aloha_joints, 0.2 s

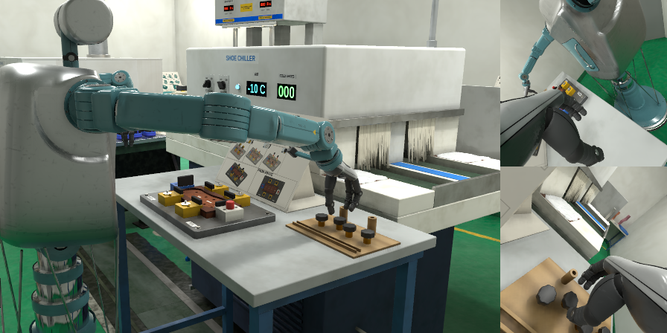R joints 99 62 -105 77 80 -41 22, 609 -440 66, 0 0 -100, 100 0 0, 45, tips 15 17 124, 24 77 125, 7 77 125. L joints 88 90 -76 122 127 -80 -71, 315 321 153, 0 0 -100, 18 98 0, 64, tips 15 -7 124, 21 -87 126, 4 -86 125. Torso joints 291. Base. Camera -230 -1279 442, 54 81 -23, 83 -55 1
[1.536, 1.576, -1.334, 2.125, 2.212, -1.394, -1.235, 0.67, 0.015, -0.007, 0.124, 0.021, -0.087, 0.126, 0.004, -0.086, 0.125, 1.727, 1.086, -1.834, 1.346, 1.403, -0.712, 0.380, 0.47, 0.015, 0.017, 0.124, 0.024, 0.077, 0.125, 0.007, 0.077, 0.125, 0.291, 0.000, 0.000, 0.000]

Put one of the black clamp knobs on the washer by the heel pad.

[1.534, 1.574, -1.336, 2.124, 2.211, -1.392, -1.236, 0.67, 0.015, -0.007, 0.124, 0.021, -0.087, 0.126, 0.004, -0.086, 0.125, 1.704, 1.072, -1.853, 1.330, 1.396, -0.672, 0.392, 0.47, 0.015, 0.017, 0.124, 0.024, 0.077, 0.125, 0.007, 0.077, 0.125, 0.292, 0.000, 0.000, 0.000]
